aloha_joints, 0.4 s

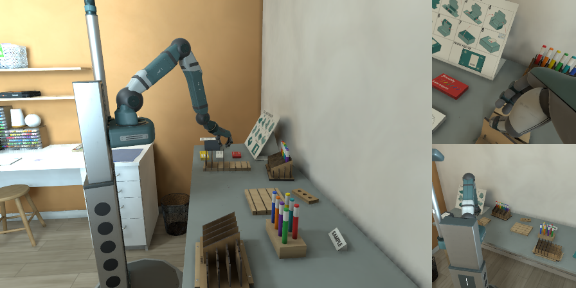R joints -13 43 125 -34 41, 561 150 135, 15 44 -89, 95 -32 0, 15, tips 15 32 125, 22 62 125, 4 62 125. Torso joints 748. Base. Camera 11 -1241 534, 33 91 -26, 94 -35 -2
[-0.227, 0.758, 2.182, -0.585, 0.715, 0.15, 0.015, 0.032, 0.125, 0.022, 0.062, 0.125, 0.004, 0.062, 0.125, 0.748, 0.000, 0.000, 0.000]

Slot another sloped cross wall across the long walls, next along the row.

[-0.223, 0.869, 2.142, -0.651, 0.701, 0.14, 0.015, 0.035, 0.125, 0.022, 0.060, 0.125, 0.004, 0.060, 0.125, 0.748, 0.000, 0.000, 0.000]
